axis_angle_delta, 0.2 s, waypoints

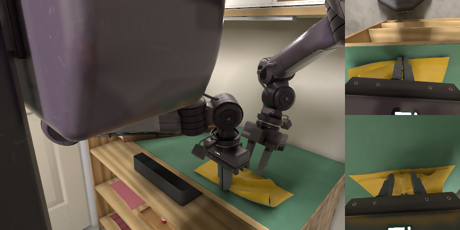R 467 -38 822, -35 5 -93, -15 -99 0, 37. L 358 -20 814, 13 -2 -99, 18 98 0, 2. Base. Camera -105 -283 1202, 66 66 -36, 71 -71 1

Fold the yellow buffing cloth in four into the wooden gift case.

right position: 0.1 -0.1 -0.8; rotation: 0.37 0.93 -0.04 0.8
left position: -0.1 -0.2 -0.4; rotation: -0.81 0.56 -0.15 0.5; gripper: 0.0
base: 0.0 0.0 0.0
